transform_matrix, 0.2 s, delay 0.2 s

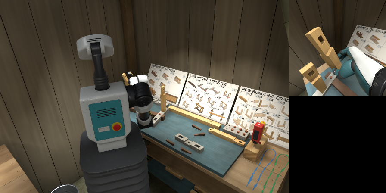R 617 -220 227, 37 50 -78, 88 -46 12, 26, tips 15 25 124, 24 66 125, 7 66 125, -10 43 56, -22 41 51. Base. Camera -913 -9 960, 87 -18 -47, -24 -97 -7
matrix: 0.294 0.880 0.373 0.617 0.732 -0.458 0.505 -0.220 0.615 0.124 -0.779 0.227; gripper: 0.026; thumb: 0.015 0.025 0.124; index: 0.024 0.066 0.125; middle: 0.007 0.066 0.125; ring: -0.010 0.043 0.056; little: -0.022 0.041 0.051
base: 0.000 0.000 0.000

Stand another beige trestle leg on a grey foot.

matrix: 0.611 0.679 0.406 0.701 0.458 -0.722 0.518 -0.227 0.645 -0.131 -0.753 0.194; gripper: 0.011; thumb: 0.019 0.063 0.109; index: 0.021 0.048 0.118; middle: 0.005 0.047 0.117; little: -0.021 0.041 0.052
